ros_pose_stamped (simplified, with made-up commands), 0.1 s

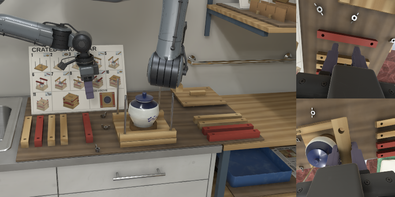R 307 -110 241, 13 11 -99, 64 -77 0, 25. L 128 139 160, 7 -8 -99, -76 -64 0, 31. Base. Camera -933 -631 680, 83 40 -38, 45 -89 4
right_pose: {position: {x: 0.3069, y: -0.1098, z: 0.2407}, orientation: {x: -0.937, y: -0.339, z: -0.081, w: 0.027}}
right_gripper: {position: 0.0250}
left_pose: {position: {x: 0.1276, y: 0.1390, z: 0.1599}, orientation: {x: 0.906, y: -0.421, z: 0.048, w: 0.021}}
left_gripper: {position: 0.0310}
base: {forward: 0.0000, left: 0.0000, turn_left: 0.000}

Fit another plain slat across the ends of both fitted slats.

right_pose: {position: {x: 0.2983, y: -0.0986, z: 0.2347}, orientation: {x: -0.936, y: -0.340, z: -0.080, w: 0.029}}
right_gripper: {position: 0.0000}
left_pose: {position: {x: 0.1277, y: 0.1391, z: 0.1599}, orientation: {x: 0.906, y: -0.421, z: 0.048, w: 0.021}}
base: {forward: 0.0001, left: -0.0001, turn_left: 0.000}
